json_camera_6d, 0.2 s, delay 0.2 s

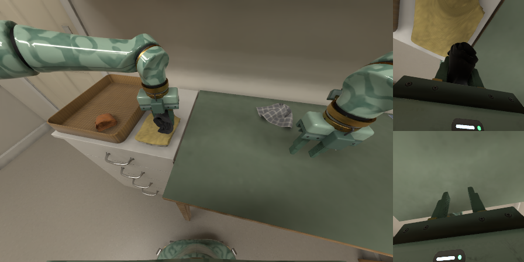R 302 56 369, 0 65 76, 98 16 -13, 42. L -109 -33 462, 1 65 76, 100 -5 3, 35. Base. Head 0 50. Camera 1253, 0 -64 -77
{"right": {"position": [0.302, 0.056, 0.369], "rotation": [0.206, -0.747, 0.632, 0.979, 0.160, -0.129], "gripper": 0.042}, "left": {"position": [-0.109, -0.033, 0.462], "rotation": [-0.060, -0.760, 0.647, 0.998, -0.052, 0.032], "gripper": 0.035}, "base": [0.000, 0.000, 0.000], "head": [0.000, 0.874]}

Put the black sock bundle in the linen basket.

{"right": {"position": [0.301, 0.056, 0.369], "rotation": [0.206, -0.747, 0.632, 0.979, 0.160, -0.130], "gripper": 0.042}, "left": {"position": [-0.109, -0.033, 0.462], "rotation": [-0.061, -0.760, 0.647, 0.998, -0.052, 0.032], "gripper": 0.035}, "base": [0.002, 0.017, 0.002], "head": [0.001, 0.874]}
